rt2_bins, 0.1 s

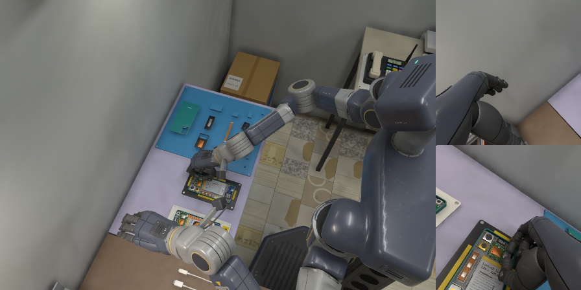R 515 56 829, -3 14 -99, 98 20 0, 1, tips 18 34 106, 18 56 108, 6 44 71, -10 41 63, -21 40 57. L 452 390 1157, 26 0 -97, -97 0 -26, 96, tips 15 12 123, 21 -106 124, 4 -106 125, -12 -107 122, -28 -104 102. Base. Camera 195 613 2029, 23 -50 -84, -88 -48 4

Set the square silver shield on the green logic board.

0 128 129 126 128 128 128 255 128 128 128 128 128 128 128 128 128 128 128 128 128 128 128 128 128 128 128 128 128 0 128 128 128 128 128 128 128 128 128 128 128 128 128 128 128 128 128 128
